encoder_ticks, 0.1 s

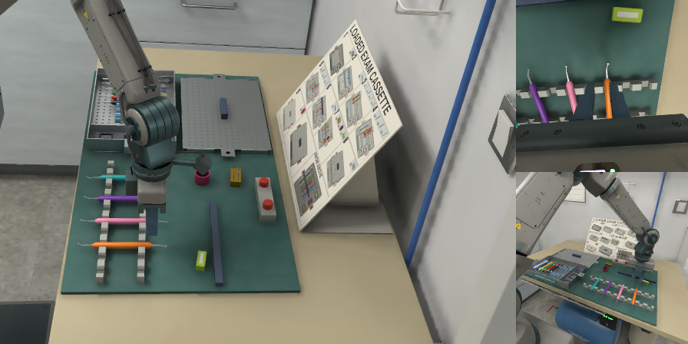R joints 3 40 -37 102 32 48 -55, 505 -258 69, 0 0 -100, -1 -100 0, 20. Torso joints 579. Base. Camera 493 -1229 949, 16 78 -61, 99 -12 10
2083,2505,1625,3211,2410,2599,1424,20,579,0,0,2048

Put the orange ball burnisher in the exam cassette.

2098,2516,1632,3205,2416,2592,1414,20,579,0,0,2048
